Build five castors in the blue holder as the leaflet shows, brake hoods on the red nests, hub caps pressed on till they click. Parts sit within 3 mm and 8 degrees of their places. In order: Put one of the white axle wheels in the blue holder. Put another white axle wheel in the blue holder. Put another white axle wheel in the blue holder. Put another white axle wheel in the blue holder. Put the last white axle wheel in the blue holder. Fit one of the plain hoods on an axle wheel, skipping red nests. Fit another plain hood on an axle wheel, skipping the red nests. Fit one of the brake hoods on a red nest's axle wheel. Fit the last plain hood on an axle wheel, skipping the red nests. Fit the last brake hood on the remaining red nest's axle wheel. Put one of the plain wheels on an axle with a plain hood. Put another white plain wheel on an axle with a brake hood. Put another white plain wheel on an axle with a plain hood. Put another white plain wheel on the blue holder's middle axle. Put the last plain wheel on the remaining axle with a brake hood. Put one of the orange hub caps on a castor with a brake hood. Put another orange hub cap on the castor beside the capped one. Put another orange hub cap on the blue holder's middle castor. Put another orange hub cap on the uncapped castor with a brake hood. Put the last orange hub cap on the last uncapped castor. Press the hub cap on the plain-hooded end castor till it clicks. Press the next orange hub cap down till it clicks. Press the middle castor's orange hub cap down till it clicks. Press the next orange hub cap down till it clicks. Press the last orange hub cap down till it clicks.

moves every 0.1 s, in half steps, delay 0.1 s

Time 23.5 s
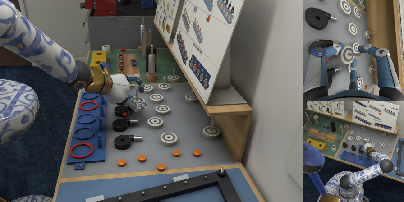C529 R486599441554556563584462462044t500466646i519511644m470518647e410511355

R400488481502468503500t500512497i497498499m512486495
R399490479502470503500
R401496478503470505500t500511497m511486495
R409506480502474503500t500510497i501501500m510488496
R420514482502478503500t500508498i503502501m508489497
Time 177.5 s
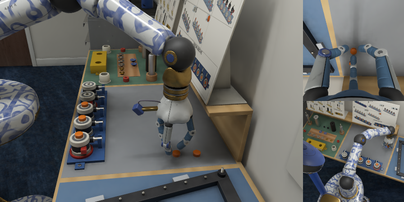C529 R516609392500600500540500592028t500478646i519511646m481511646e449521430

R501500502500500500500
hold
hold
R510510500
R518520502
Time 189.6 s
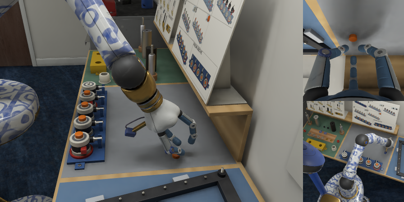C529 R522607391549587506533475591028t500478647i519511646m481511646e439502422

R493496500496500537500
R486496497496500537500
R481498496496500534500
R480502499496500534500
R484506498495500535500
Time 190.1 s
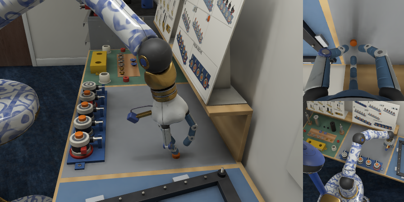C529 R518607391519598502538490592029t500478647i519511646m481511646e445511430

R487510499495500532500
R490510500497500528500
hold
R500502500501500504500
hold
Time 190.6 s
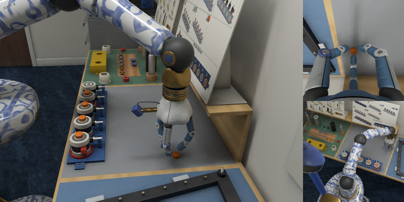C529 R515609391500600500539500592029t500478647i519511646m481511646e449520429

hold
R510510500
R520522501
R517530500
R508528502
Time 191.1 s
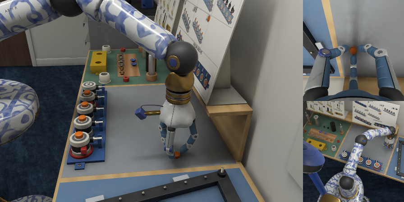C529 R518613391500600500539500592029t500478647i519511646m481511646e451524428

R503516501
hold
hold
Rt500505500i496498500m504498500
hold
Rt500505500
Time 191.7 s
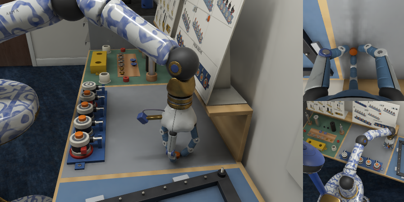C529 R519614391500600500539500592023t500481647i517510646m483510646e451525427

Rt500505500i496498500m504498500
Rt500505500m504498500
R498504501t500505500i496498500m501499500
Rt500503498i497498498m503498498
Rt500503498i495497497m506496497
R499500503
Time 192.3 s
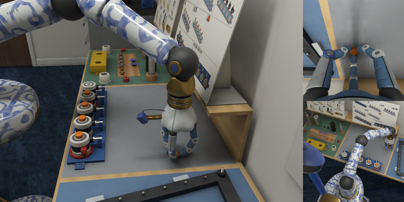C529 R518614391500600500539500592018t500484647i515509646m485509647e451525428

R496488505m505497498
R485478517t500504498
R469474536
R453476556
R442476568e457440558
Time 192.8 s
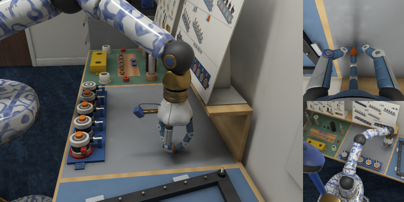C529 R514610396501600500539500592017t500484646i515508646m486509646e446517435

R436476577e449438561
R435478578e446444559
R433480579e443448555
R433480579e440452550
R430482579e438454547
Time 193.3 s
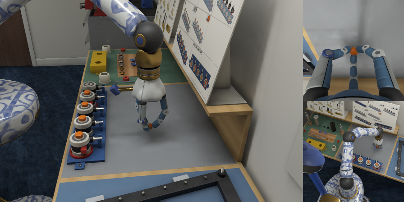C529 R496605416501600500539499592017t500484646i515508646m486509646e431501450

R430484579e436458541
R431484580
R432484578
R432482578
R432480578
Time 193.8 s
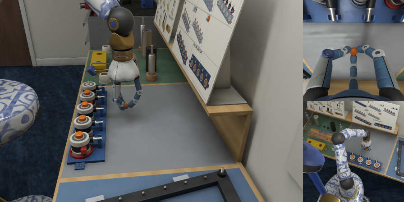C529 R477600437501600500539500592017t500484646i515508646m486509646e412490459

R433478579
R435478578
R433482579
R429486580
R432492575e436482502
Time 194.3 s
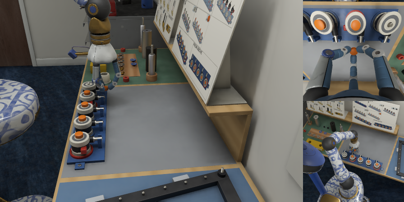C529 R459595457500600500539500592017t500484646i515508646m486509646e392483463

R441500569500502500500e450488500
R452504557e462494504
R463506542501500502500e476500507
R480506523e487502506
hold
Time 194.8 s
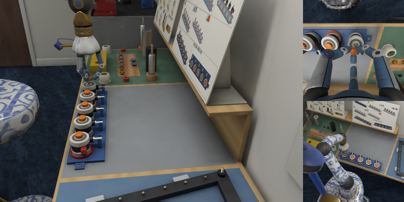C529 R445596472500600500540500592017t500484646i515508646m486509646e382482464

Rt500503499i495498498m506497497
hold
hold
R499508498
R499516496
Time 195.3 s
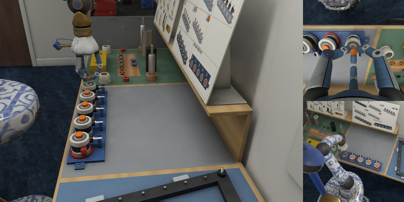C529 R445597472500600500540500592017t500484647i515509646m486508646e382482464

R501518497
R499514498
R499508498
hold
hold
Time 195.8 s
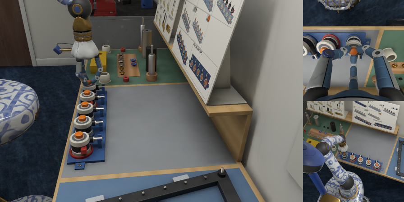C529 R445600472500600500540500592017t500484647i515509646m486508646e384484466

hold
Rt500502499i498499499m503499499
Rt500501500i499500500m501500500
Rt500499500i501500500m499500500
Rt500498500i501501500m498501500
Rt500498500i502501500
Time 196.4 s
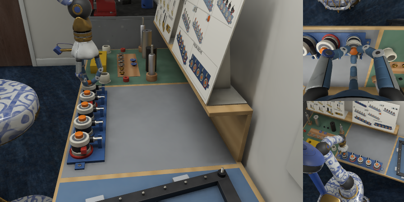C529 R445600472500600500540500592020t500482647i516509646m484509647e384484466

hold
Rt500498500i501500500
hold
Rm499500500
hold
R500494500
R500488500
R500482500
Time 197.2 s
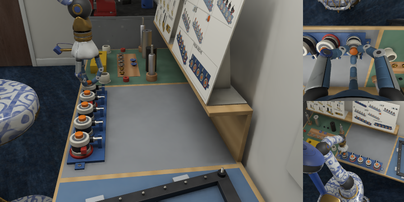C529 R445599472500600500540500592024t500480647i517510646m483510647e383483465

R500482500
R500488500
R500494500
hold
hold
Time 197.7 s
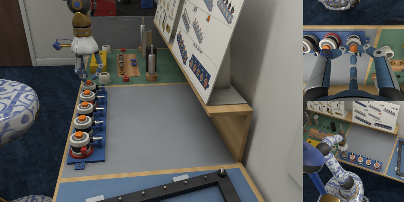C529 R445596472500600500540500592024t500480647i517510646m483510647e382482464

hold
Rt500505500i496498500m504498500
hold
Rt500505500i496498500m504498500
Rt500505500i496498500m504498500
Rt500505500i496498500m504498500
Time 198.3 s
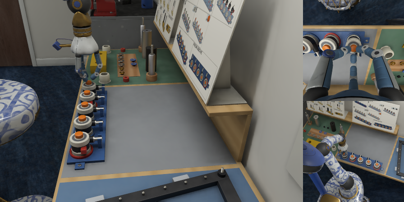C529 R445596472500600500540500592013t500486647i513507646m487508647e382482464

Rt500505500i496498500m504497500
Rt500505500i496498500m505497500
Rt500505500i496498500m505497500
Rt500505500i496498500m505497500
Ri495497500m505497500
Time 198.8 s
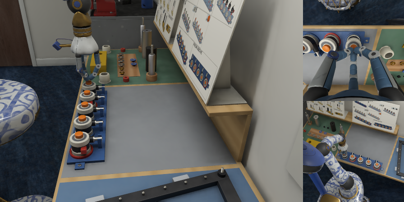C529 R445596472500600500540500592001t500493647i508505647m493504647e382482464

R500504500t500503499i498498499m503498499
R498514501t500506497i494496497m507496496
R498520501
R497520499t500507497m507496496
R498522501t500509496i491495495m509494495
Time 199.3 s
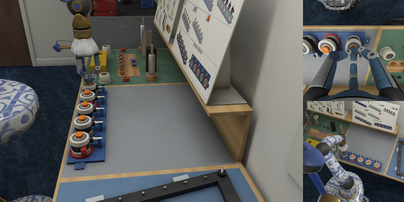C529 R444597472500600500540500592000t500494647i507504647m494504647e383483465

hold
hold
R500502500
R500486493
R504482456m509494495
R507486418i491494495m510493494
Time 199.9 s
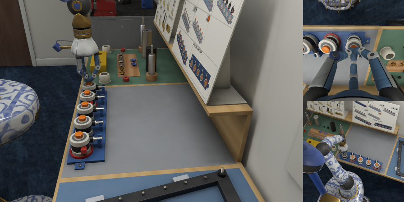C529 R445596470500600500540500592000t500494647i507504647m494504648e382481462

R512496407t500509495i490493494m512493493
R509502421t500510495i488493493m513492492
R505512453t500511494i487492492m514491491
R502522482t500512493i486492491
R501524497t500510495i489493493m512492493
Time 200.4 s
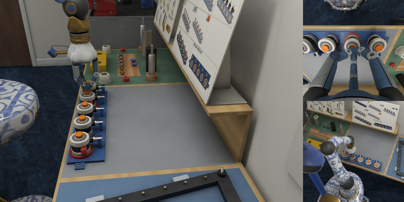C529 R447597452500600500540500592000t500494647i506504647m494504647e388479457

R500522500t500504498i495497497m505496497
R500522500t500510495i488493493m512492493
Rt500515492i482489488m518488488
Rt500515491i481488487m519488487
Rt500516491m520487486
R501518502t500517490i480488486m521486485
R500502500i479487485
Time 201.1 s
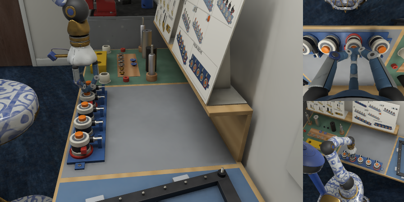C529 R447598452500600500540500592000t500495646i506504646m495504646e388479458

R502486492e495488482
R504480456
R508486420
R510496411m521487484
R508502422
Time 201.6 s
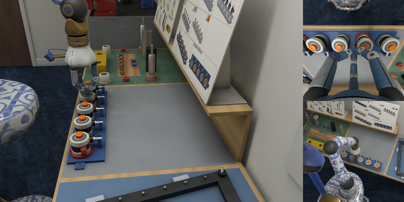C529 R449595438500600501540499592000t500495647i506504646m495504647e391476450

R505514453
R502524482
R501524497t500515492i482489488m518488487
R497522499t500513493i484490490m516489489
Rt500517490i479488485m521487485
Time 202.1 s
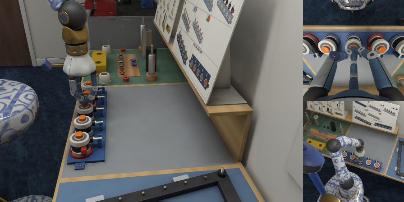C529 R449598432501600500540499592000t500495647i506504646m495504647e395477450

R498522501
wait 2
R500502500
R500486493
R504480456
R508484420m521486484
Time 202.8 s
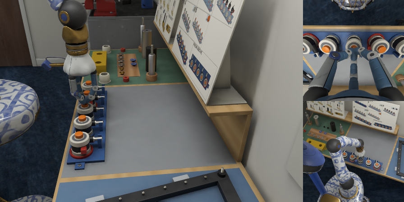C529 R450596431500600500540500592000t500495647i506504646m495504647e394476448

R511496410
R508504422
R503514454
R503524483
R501526497t500515492i483489488m518488487
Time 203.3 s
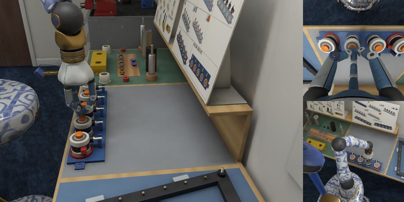C529 R452597413500600501540499592000t500495647i506504646m495504647e403478443

R500522500t500508496i491495494m510494494
R500522500t500512493i485491490m515490490
Rt500516490i480488485m521487485
Rt500517490m521486485
hold
R499518503i479487486
R500502500
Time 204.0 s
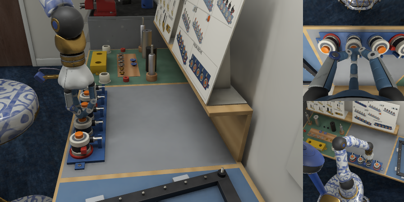C529 R452598413501600500540499592000t500496646i506505646m495505646e403478443

R500486493e488492489
R504480456e503494476
R508484420e527502469
R511496410e542508469
R509502421e541512472
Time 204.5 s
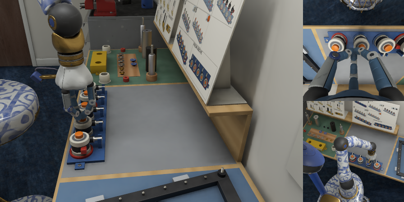C529 R453595401500600501540499592000t500495647i506504647m495504647e407478438

R502512453498500501500e532512483
R500524483
R501526497t500515492i482489488m518488487
R500520500t500508496i491495494m510494494
R500520500t500512493i485491490m516490490
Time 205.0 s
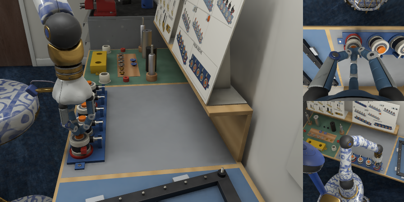C529 R454598393500600500540500592000t500495647i506504647m495504647e413480435

Rt500517490i480488485m521487485
Rm521486485
hold
R501518502
R501504502t500506495i489493492m511492492
R499486503t500487500i508504499m492503499
R497458514t500474500i521511500m478511500
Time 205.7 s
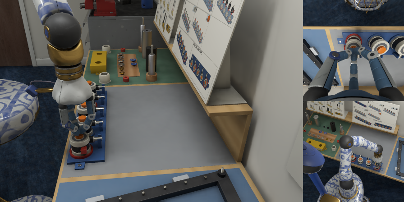C529 R455597393500600500540500592000t500494646i506504646m495504646e411480436

R494436531t500477500i522513501m477513500e446480527
R491436554t500483500m482510501e441488555
R491442576t500493500e440498575
R488446583e441508581
R488452576e445510569
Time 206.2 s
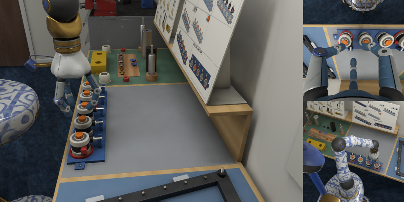C529 R452582406500600500540500592049t500468646i528516646m472516646e395477450

R493464558
R496476537
R498490518
hold
hold
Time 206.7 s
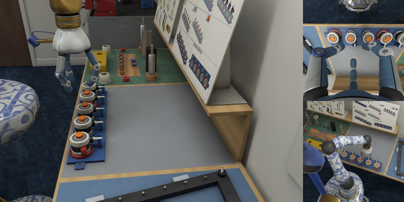C529 R451576416500600500540500592050t500467646i529517647m471516646e388478456

hold
hold
hold
hold
hold
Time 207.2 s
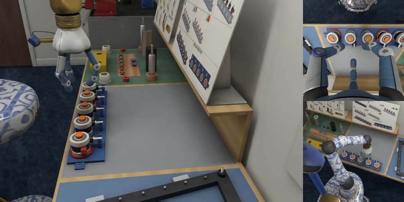C529 R451576416500600500540500592050t500467646i529517647m471516646e389478456

hold
hold
hold
hold
hold
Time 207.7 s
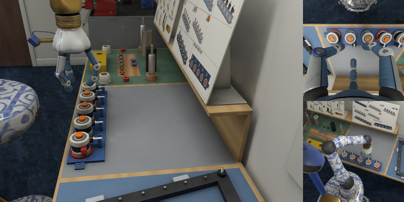C529 R451576416500600500540500592050t500467646i529517647m471516646e389478456

done
